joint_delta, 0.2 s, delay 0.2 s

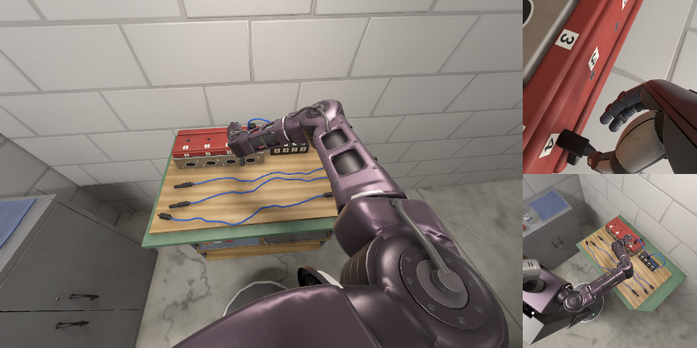R joints 86 30 -121 79 9 -57 42, 680 -214 170, 51 -72 -46, 81 59 -2, 30, tips 13 18 105, 20 61 105, 6 61 105, -8 34 55, -18 33 50. Torso joints 791. Base. Head -25 52. Camera 119 -34 644, 55 -26 -79, -43 -90 0

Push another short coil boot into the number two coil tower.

R498580514634475410551499t500500500i500501500m500500500r500500501l501500499 B500500500
